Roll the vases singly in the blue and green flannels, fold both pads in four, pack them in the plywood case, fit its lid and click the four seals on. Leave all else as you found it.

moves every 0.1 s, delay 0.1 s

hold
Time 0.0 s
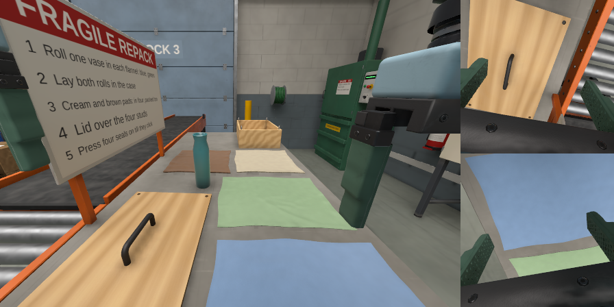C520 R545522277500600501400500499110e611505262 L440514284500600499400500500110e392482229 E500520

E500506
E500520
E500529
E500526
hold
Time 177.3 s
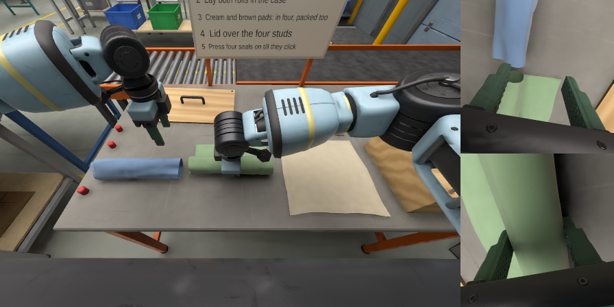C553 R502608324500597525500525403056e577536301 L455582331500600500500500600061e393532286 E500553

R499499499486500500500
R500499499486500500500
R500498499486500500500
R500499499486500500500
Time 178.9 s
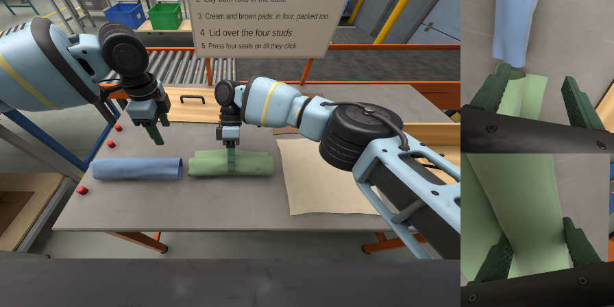C553 R502607322500583444500444417055e557549300 L455581331500600500500500600061e393531286 E500553

R500500500499500500500
R500499500
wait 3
R500500499500500500510
R500499497500500500523
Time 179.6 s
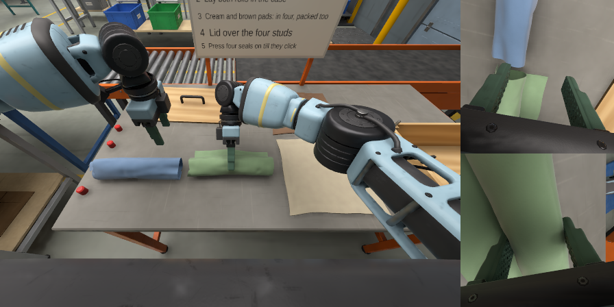C553 R502607322500581441500441419055e556550299 L455581331500600500500500600061e393531286 E500553

R500497497
R500495497500500500533
R500495499503500500500
R500495501506500500532
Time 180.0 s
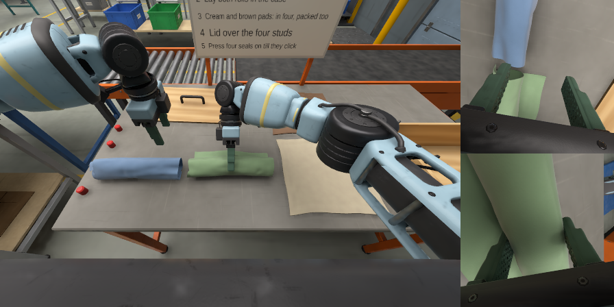C553 R502606321500581442500442419066e558549300 L455581331500600500500500600061e393531286 E500553

R500498502509500500500e513489502
R501500502511500500508
R501500501513500500500
R500501501515500500504
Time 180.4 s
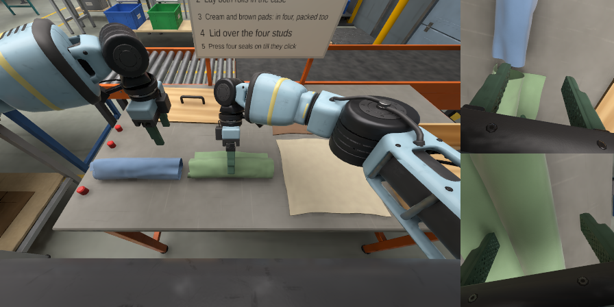C553 R502605322500588453500453412096e563546301 L455582331500600500500500600061e393531286 E500553

R500500502516500500500
R500500502516500500500
R500500501516500500500
R500500500516500500500e512487500
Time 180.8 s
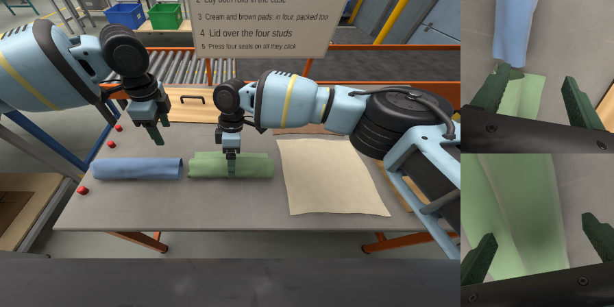C553 R502606322500597475500475403100e571542301 L455582331500600500500500600061e393532286 E500553

R500501499516500500500
R500501499516500500500
R500501499515500500500
R500502500516500499497
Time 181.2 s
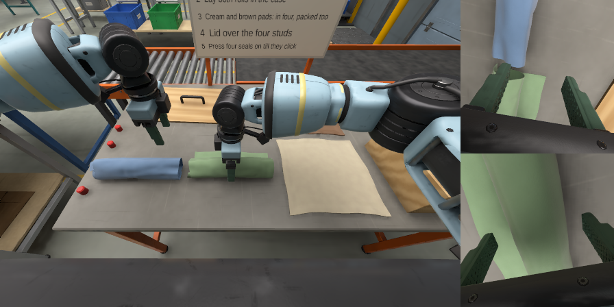C553 R502606322500600500500500400100e576537301 L455581331500600500500500600061e393531286 E500553

R500502501516500499497
R500501501516500500500e500491500
R501501501516500500500
R500501501516500500494
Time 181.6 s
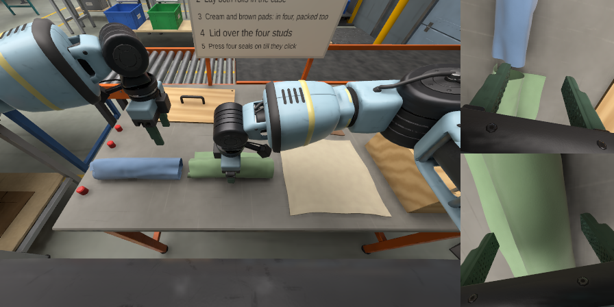C553 R503606322500596527500527404097e577532301 L455581331500600500500500600061e393531286 E500553

R500502501516500500500
R500502501515499500496
R500501501513499499500
R500500501509500499494
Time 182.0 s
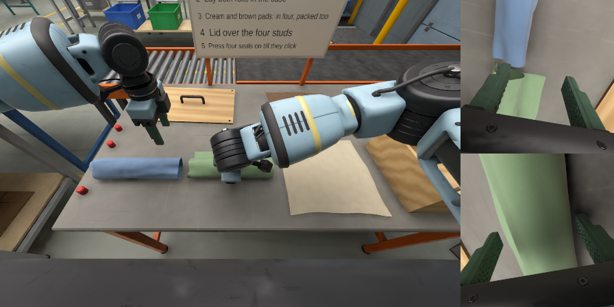C553 R502607323500588547500547412087e576532301 L455581331500600500500500600061e393531286 E500553

R500502502505500500500
R500504503502500500494
R501505504
R500504504500500500494
